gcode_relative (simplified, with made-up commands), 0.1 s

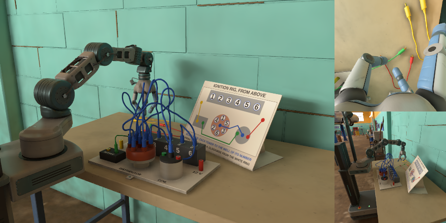R 698 130 91, -2 0 -100, 66 -75 -1, 25, tips 0 -22 157, 124 0 138, 0 22 158, -124 0 138. Base. Camera -455 -994 529, 73 62 -27, 64 -77 -2

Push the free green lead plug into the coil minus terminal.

G91 G1 X7.0 Y-2.0 Z-4.7 A0.0 B-0.1 C-0.8 S25.4
